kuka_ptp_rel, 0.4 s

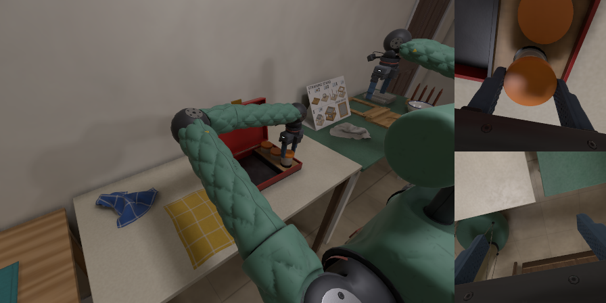R joints 35 109 -11 114 -65 106 -160, 473 -630 1167, 0 0 -100, 0 -100 0, 110. L joints 104 1 -99 97 102 -79 94, 611 -285 901, 0 0 -100, 1 -100 0, 59. Torso joints 526. Base. Camera 57 457 1531, 67 -47 -58, -57 -82 1

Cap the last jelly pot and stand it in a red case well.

R: PTP_REL {A1 0.03, A2 -0.01, A3 -0.06, A4 -0.07, A5 -0.02, A6 0.00, A7 -0.07}
L: PTP_REL {A1 -1.37, A2 -0.23, A3 -1.01, A4 0.10, A5 -1.49, A6 0.94, A7 0.39}
L: GRIP(49.9)
